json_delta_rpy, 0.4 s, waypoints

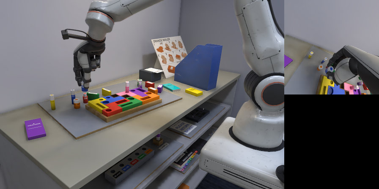R 680 200 878, 3 1 -100, 92 -39 2, 17, tips 21 47 176, 34 85 178, 8 85 178, -14 60 79, -31 59 73. Base. Camera 13 748 1158, 53 -76 -36, -81 -58 3

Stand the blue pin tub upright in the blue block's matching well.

{"arm": {"position": {"x": -67.7, "y": -40.7, "z": -28.7}, "rotation": {"roll": 0.0, "pitch": -0.1, "yaw": -6.9}, "grip": 0.02, "thumb": {"thumb_x": 1.0, "thumb_y": 11.4, "thumb_z": -3.4}, "index": {"index_x": -1.3, "index_y": -6.7, "index_z": -2.0}, "middle": {"middle_x": -0.1, "middle_y": -5.2, "middle_z": -1.9}, "ring": {"ring_x": -0.3, "ring_y": 0.4, "ring_z": -0.4}, "little": {"little_x": 1.0, "little_y": 0.0, "little_z": 0.5}}, "base": {"forward": -0.2, "left": 0.3, "turn_left": 0.0}}
